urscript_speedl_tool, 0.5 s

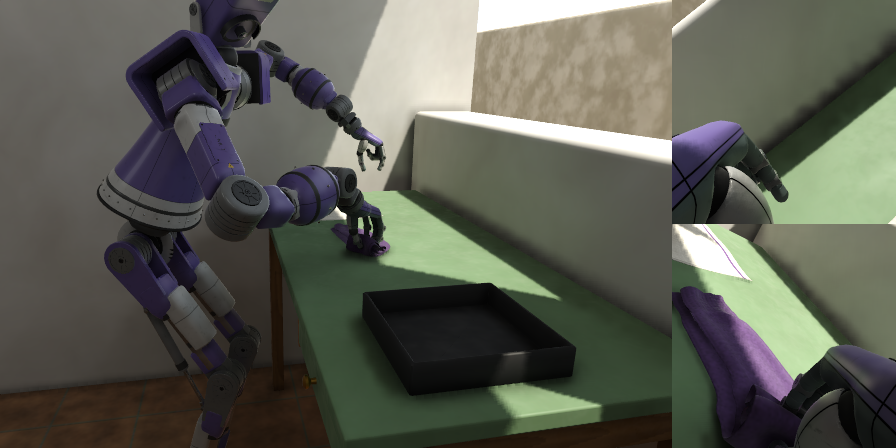R 73 404 1250, 8 99 10, 61 -13 78, 12, tips 16 39 120, 21 64 124, 4 69 124, -13 68 122. L 123 290 1737, 3 100 1, -99 3 -12, 23, tips 15 -20 124, 15 -73 125, 6 -43 74, -10 -41 66. Base. Camera 1230, 0 27 96, 100 -1 0

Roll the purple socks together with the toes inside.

speedl(in_tool([0.000, 0.003, 0.001, 0.14, 0.00, 0.00]), a=5) # right
rq_move(255) # right
set_thumb([0.001, 0.005, 0.000]) # right
set_index([0.000, -0.007, -0.001]) # right
set_middle([0.000, -0.008, 0.000]) # right
set_ring([0.000, -0.009, 0.000]) # right
speedl(in_tool([0.000, 0.000, 0.000, 0.00, 0.00, 0.00]), a=5) # left
rq_move(193) # left
set_thumb([0.000, 0.000, 0.000]) # left
set_index([0.000, 0.000, 0.000]) # left
set_middle([0.000, 0.000, 0.000]) # left
set_ring([0.000, 0.000, 0.000]) # left
set_base([0.000, 0.000, 0.000])
